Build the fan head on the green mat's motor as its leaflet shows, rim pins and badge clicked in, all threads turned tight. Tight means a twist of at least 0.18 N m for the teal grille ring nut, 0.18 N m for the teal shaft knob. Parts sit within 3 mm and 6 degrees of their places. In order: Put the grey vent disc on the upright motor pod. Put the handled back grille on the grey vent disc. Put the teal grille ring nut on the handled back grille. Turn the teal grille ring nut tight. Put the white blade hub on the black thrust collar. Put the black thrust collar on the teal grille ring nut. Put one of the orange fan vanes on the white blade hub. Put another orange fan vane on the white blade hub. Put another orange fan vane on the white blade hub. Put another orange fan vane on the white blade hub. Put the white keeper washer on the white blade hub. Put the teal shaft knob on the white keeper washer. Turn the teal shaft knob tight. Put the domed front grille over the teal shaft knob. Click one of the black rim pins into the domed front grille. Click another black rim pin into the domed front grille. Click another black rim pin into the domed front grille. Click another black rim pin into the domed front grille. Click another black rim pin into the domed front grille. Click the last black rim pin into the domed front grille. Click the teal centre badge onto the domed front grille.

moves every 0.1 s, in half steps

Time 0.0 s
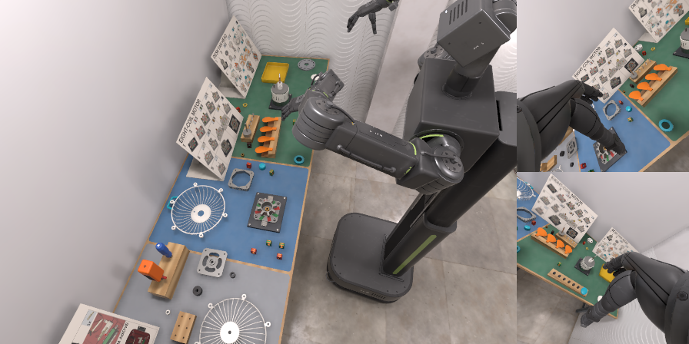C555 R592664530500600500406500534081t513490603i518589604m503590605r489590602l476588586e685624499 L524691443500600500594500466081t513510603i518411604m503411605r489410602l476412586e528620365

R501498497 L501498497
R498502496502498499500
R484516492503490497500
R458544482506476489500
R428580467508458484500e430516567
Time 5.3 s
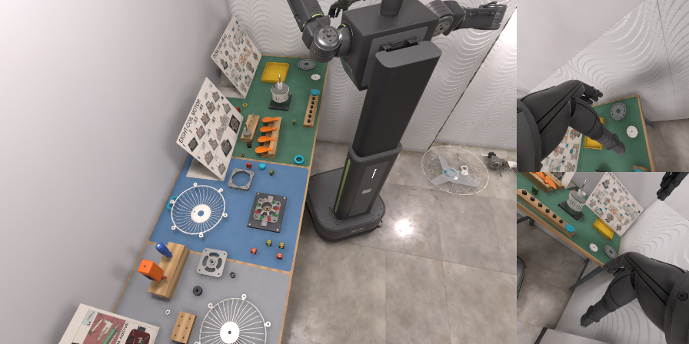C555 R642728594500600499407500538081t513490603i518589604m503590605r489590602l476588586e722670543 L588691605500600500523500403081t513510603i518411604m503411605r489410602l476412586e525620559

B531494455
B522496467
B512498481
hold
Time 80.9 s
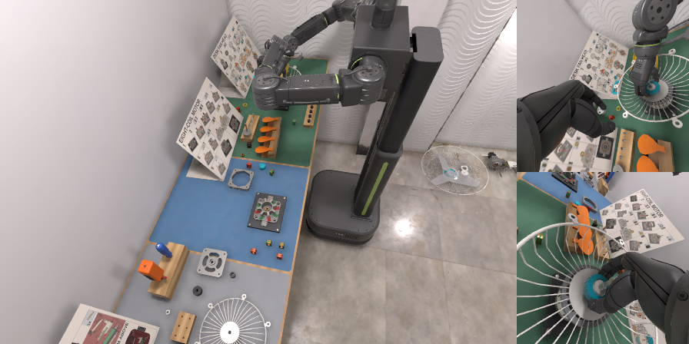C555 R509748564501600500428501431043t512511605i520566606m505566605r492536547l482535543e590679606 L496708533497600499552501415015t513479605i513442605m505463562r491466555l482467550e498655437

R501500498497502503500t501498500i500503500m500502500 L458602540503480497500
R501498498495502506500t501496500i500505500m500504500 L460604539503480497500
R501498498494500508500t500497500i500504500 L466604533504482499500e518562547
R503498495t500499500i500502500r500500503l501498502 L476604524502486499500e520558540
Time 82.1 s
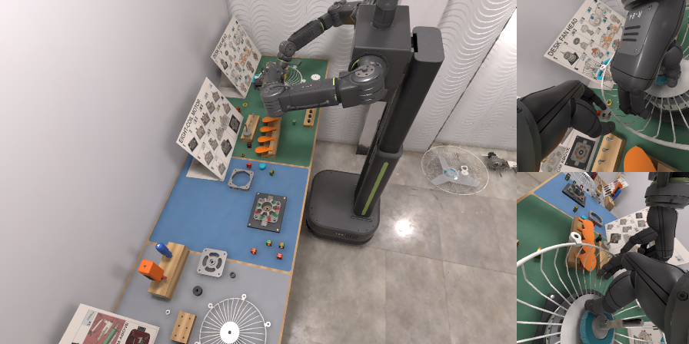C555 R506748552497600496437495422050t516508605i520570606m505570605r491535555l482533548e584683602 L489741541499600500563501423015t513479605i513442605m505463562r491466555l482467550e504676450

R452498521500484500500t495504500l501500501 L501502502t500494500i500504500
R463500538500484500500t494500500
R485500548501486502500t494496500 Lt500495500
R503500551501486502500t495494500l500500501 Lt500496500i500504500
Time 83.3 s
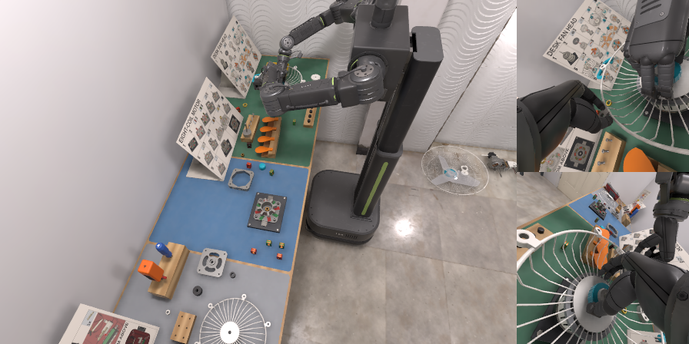C555 R511748560498600495460495408053t512504604i520570606m505570605r491534555l482533550e587681604 L488742542500600500563500423001t514469604i513448605m506463559r491466553l482467548e504676451

R501500439499484498500 Lt499495498i501506498r500500498
R488498439500484500500t500507501 Lm500500497r500500498l501500498
R467496458501484502500t498509500 Lr500500498l500500498
R451498477501484502500 Lt500493498m500500498r500500498
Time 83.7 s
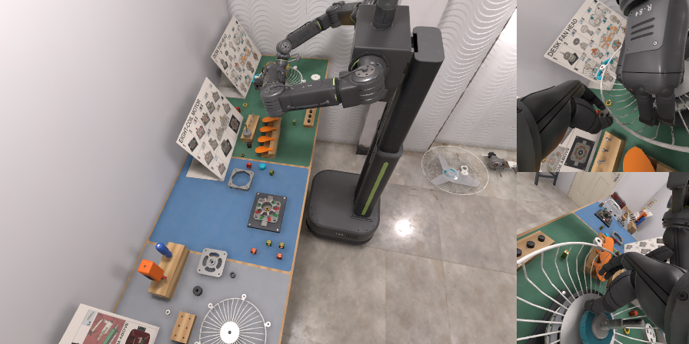C555 R510748551499600495469495405048t516509605i520570606m505570605r492534555l482533550e582684602 L489741542499600500563501423003t513470604i513448605m506463556r492466550l482467546e504676450

R446500501501486502500t495505499 Li501507498m500500498r500499498l500499498
R450500521500486500500
R468500539500486500500t494497500
R485498548501484502500t496494500
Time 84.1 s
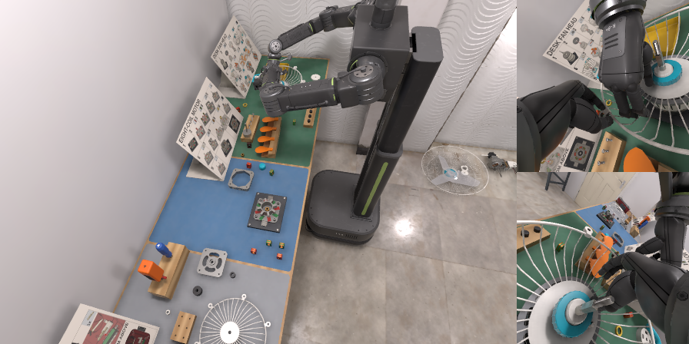C555 R502748555499600494477494403041t511516604i520570606m505570605r492534555l482533550e574686598 L488742542500600500563500423002t514470604i513448605m506463554r492466549l482466544e504676451

R507498550501486502500t497492500 Lt499494498m500499499r500499499l500499499
R524498547500486500500t500491500
R540498536502486499500t501492500
R552498522502486499500t503491500
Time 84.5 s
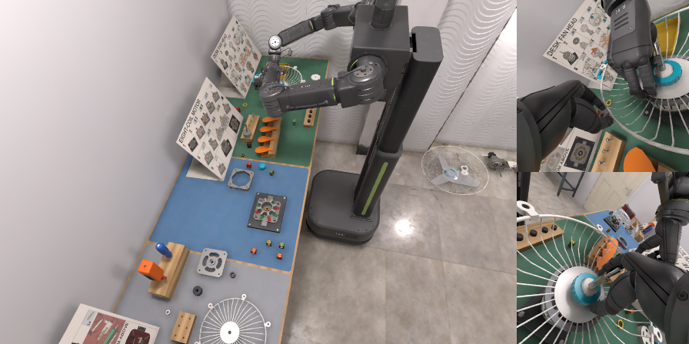C555 R506748563499600495486495401050t508508604i520570606m505570605r492534555l482533550e576685599 L488742542500600500563501423003t514470604i513448605m506462553r492465548l482465543e504676451

R558498499t505495500
R555498481t504499501
R544498464500498500500t502502501
R529498450t501504501e507496504 L501498498t499493498i502508498r500499499
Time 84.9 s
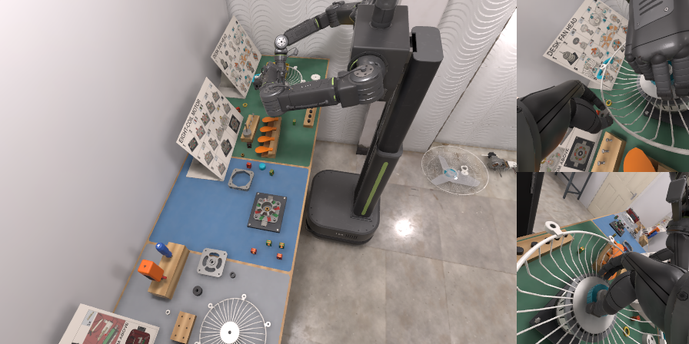C555 R513748561499600495489495401054t512504605i520570606m505570605r491533555l482533550e582683602 L488742542500600500563500423003t513470604i513448605m506462553r492465548l482465543e504676451

R514500442t500504500
R500500431t500506500
R474496447t498509500 Lt499491497i501508497
R450498467t497508500 Lt499490497i501511496
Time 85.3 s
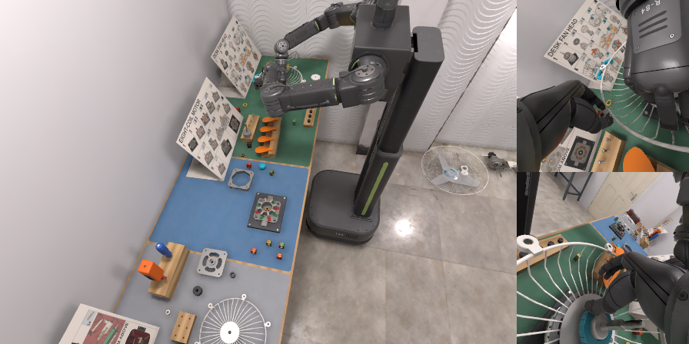C555 R512748551499600495489495401049t516509605i520570606m505570605r492534555l482533550e580684601 L489741542499600500563501423003t514470604i513448605m506462553r492464547l482465543e504676450

R441500492 Lt499488496i501513495
R443500513t495501500 Lt499487495i502514495
R458498533t494497500 Lt500486495i503515495m500500499
R476498547t495494500 Lt499488496i502513496
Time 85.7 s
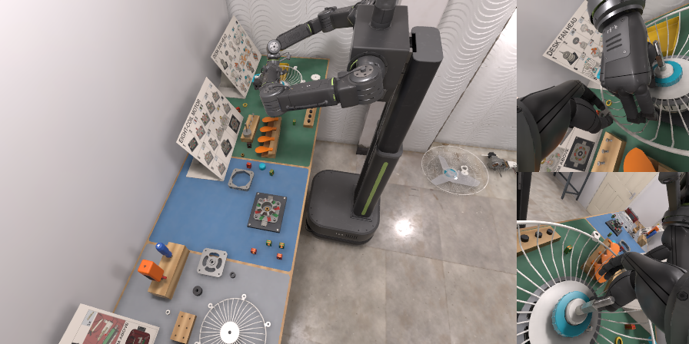C555 R503748554500600495489495401042t511516604i520570606m505570605r492534555l482533550e573686597 L488742542500600500563500423002t514470604i513449605m506462553r492464547l482465543e504676451

R497498553t497493500 Lt498494498i501508498
R517498551t500492500 Lt498492497i501510496
R537498541t502492500 Lt498493498i501508497
R550500527t503491500 Lt498494498i501507498
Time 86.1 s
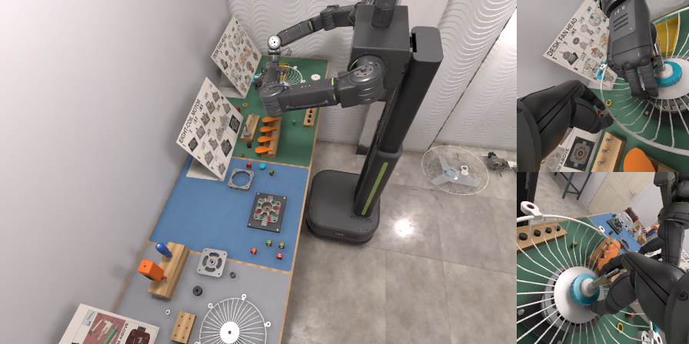C555 R506748563499600495489495401049t508509604i520570606m505570605r492534555l482533550e575685599 L488742542500600500563501423003t513470604i513449605m506462552r492464547l482465543e504676451

R557500504t504494500 Lt498493498i501507498m500500501
R555498481t505497500 Lt499491497i501509497
R545498462t502501500e524490512 Lt500489496i502511496
R529498450t501503501 Lt500488495i502513495
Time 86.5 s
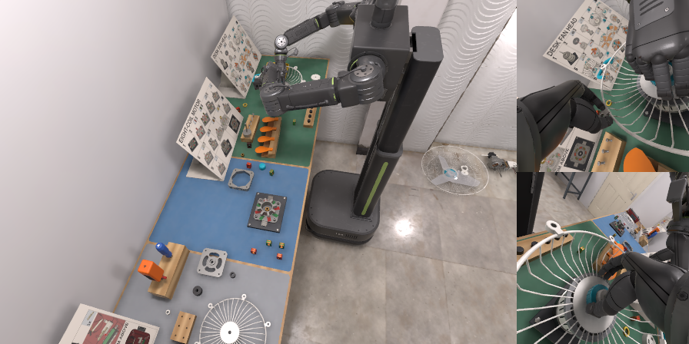C555 R513748561499600495489495401053t513504604i520570606m505570605r491532555l482533550e582683602 L488742542500600500563500423002t513470604i513449605m506462553r492464547l482465543e504676451

R513500440 Lt500486495i503515495
R500498431t500506501 Lt499489496i502512496m500500499
R473494445t498510500 Lt499491497i502509497
R452496466t497509500 Lt499489497i502512496
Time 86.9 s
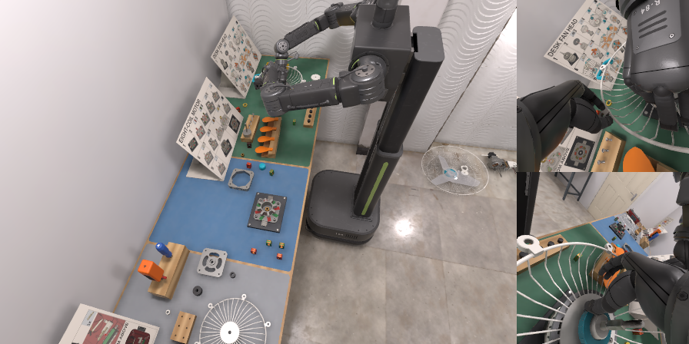C555 R512748551499600495489495401049t516508605i520570606m505570605r492534555l482533550e580684601 L489741542499600500563501423002t514470604i513448605m506462552r492464547l482465543e504676450

R439500493t496507499 Lt499487496i502514495
R442500515t495502499 Lt499486495i502516494
R458500533t495498499 Lt499485494
R478498544t496495500 Lt499488495i503514495
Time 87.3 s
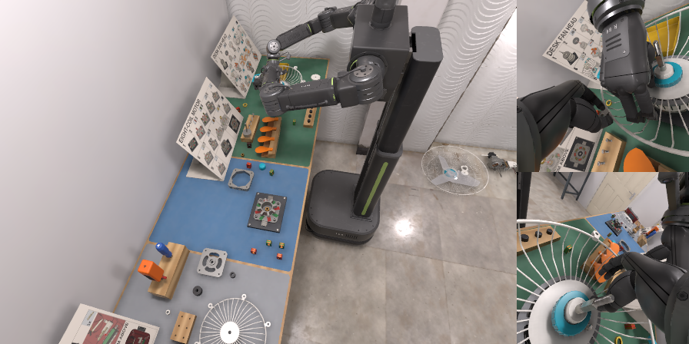C555 R503748554500600495489495401041t512517604i520570606m505570605r492534555l482533550e573686597 L488742542500600500563500423002t514469604i513449605m506462552r492464547l482465543e504676451

R498498551t497492500 Lt498493497i502508497
R517498551t499491501 Lt498495498i501507498m500500501
R537498541t501491501 Lt498493498i501508497
R548498529t503492501 Lt498491497i501511496
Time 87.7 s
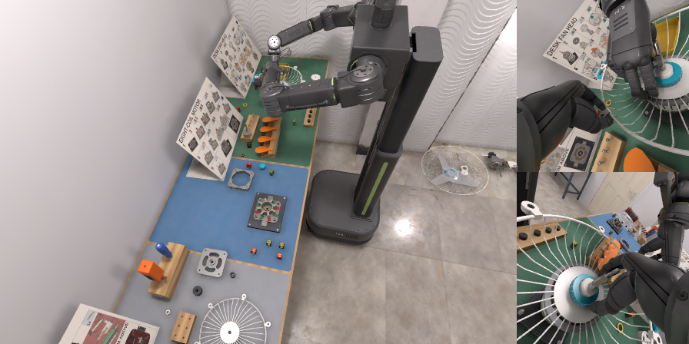C555 R506748562499600495489495401049t508508604i520570606m505570605r492534555l482533550e575685598 L488742542500600500563500423003t513470604i513449605m506462553r492464547l482465543e504676451

R539498513t505494500 Lt499489497i502512496
Rt503499500 Lt499488496i502512496
Rt502502500 Lt499486495i502514495
Rt501503500 Lt500485494i503516494
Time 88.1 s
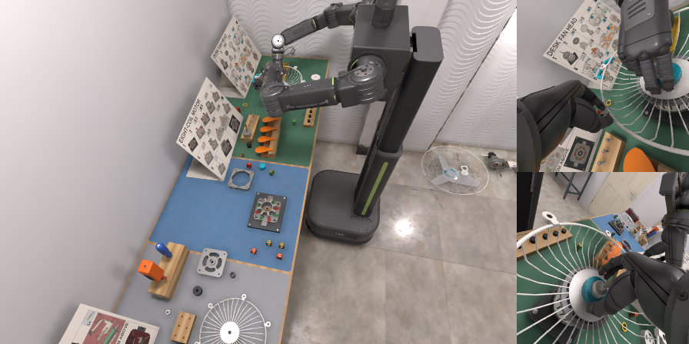C555 R509748564499600495489495401051t512506604i520570606m505570605r492534555l482533550e579684601 L488742542500600500563501423002t513469604i513449605m506462553r492464547l482465543e504676451

Lt499485494
Li503517493
R503500497502500499500i500501500m500501500 Lt499492497i501509497
R502504499504500499500 Lt500501500i499500500
R502508499508500498500 Li500499500
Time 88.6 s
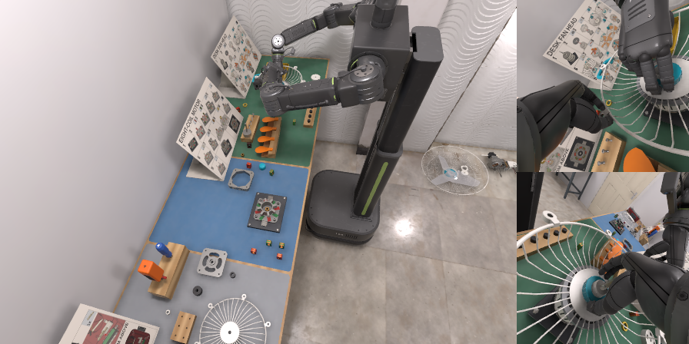C555 R509749564500600496489496401050t513508604i520571606m505571605r492534555l482533550e579684600 L488742542499600500563501423003t514471604i513448605m506462553r492464547l482465543e504676451

R502508499508500500500 Lt500501500i500498500
R502506499506494500500 Lt500502500i500498500
R502502499504486501500e484496496 Lt500503500i500497500
R501500498502482499500 Lt499508500i500494500m500501503r500500501l500500501
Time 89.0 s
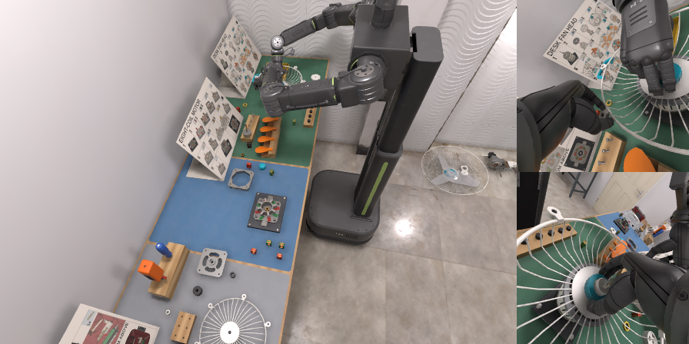C555 R509750564500600500494500400051t513508604i520571606m505571605r492534555l482533550e578684600 L488742542499600500563501423007t514473604i513445605m506462553r492464547l482465543e504676451

R501498498 Li500493500m500500505r500502505l500502505
Li500493500r500501504
Li500494500m499500505l500501502
Rt500505500i500496500m500495500 Li500495500m499501504r500502503l500500501
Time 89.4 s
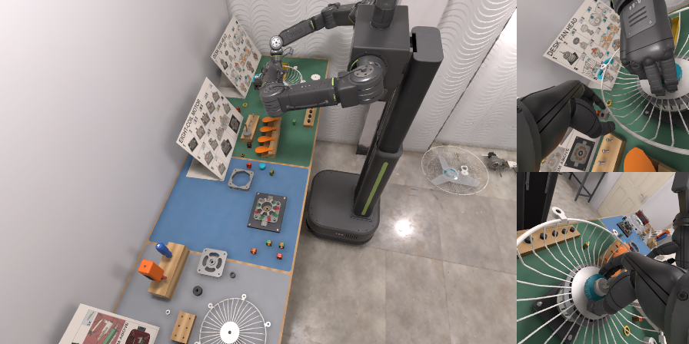C555 R509750564500600500498500400050t513508604i520571606m505571605r492534555l482533550e576684600 L488742542499600500563501423016t513479604i513439605m505463559r492465551l482467547e504676451

Li500497501m500501504r500502503l500500501
Rt500505500i500496500m500495500 Lm500500502l500500502
Rt500504500i500495500m500495500 Lr500499502l501500503
Rt500499500i500494500m500495500 Li501501500m500500501
Rt500505499i500497499m500497499 Li501502500
Rt501516498i499493499m500493498r500500498l500500499
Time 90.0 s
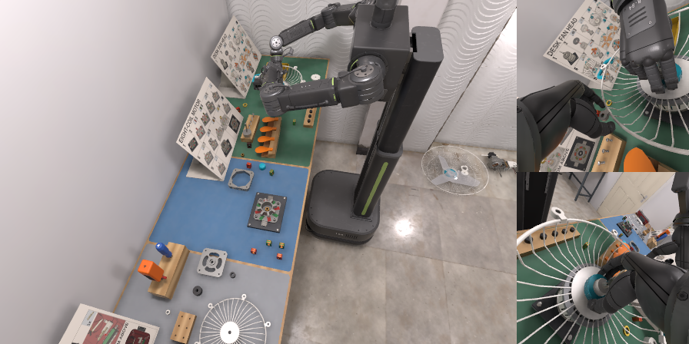C555 R509750564500600500498500400042t513511604i520565606m505565606r492534555l482533550e576684600 L488742542499600500563501423017t513480604i513437605m505463562r492466555l482467550e504676451

Rt502528493i498489497m500489496l501500498 Li500503500
Rt502529493i498487498m499487496r500500497 Li500503500
Rt502529492i498485497m499485496l501500498 Li500503500
Rr500500498l500500498 Li501503500
Rm500485495r500500498 Li501504500
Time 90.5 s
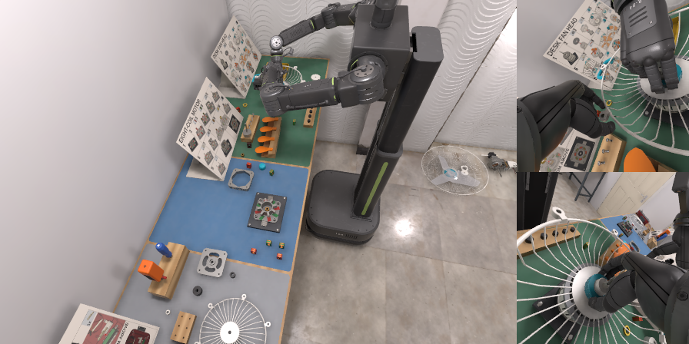C555 R509750564500600500498500400038t513514604i520565605m505565605r492534552l482533547e576684600 L488742542499600500563501423017t513480604i512438606m505463562r492466555l483467550e504676451

Rr500500498l500500498
hold
R501498498500502500500r500500498l500501498
R501498498500512500500 Li500503499
R501498498500526500500
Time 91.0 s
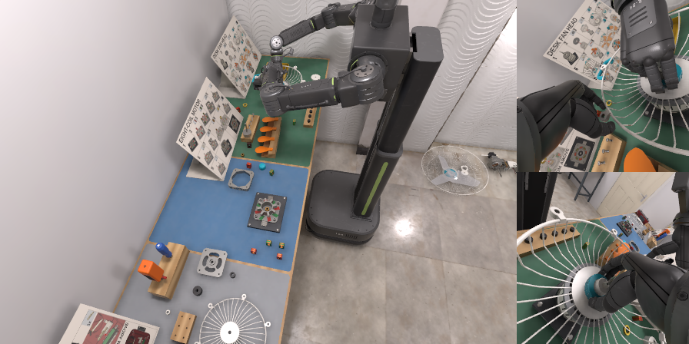C555 R509750564500600500496500400038t513514604i520565605m505565605r492533549l482534544e577684600 L488742542499600500563501423016t513480604i513440606m505463562r492466555l483467550e504676451

R501498498500534500500r500501499l500501499
R501498498500538500500
R499498498501540502500
R499498498501540502500 Li501501500
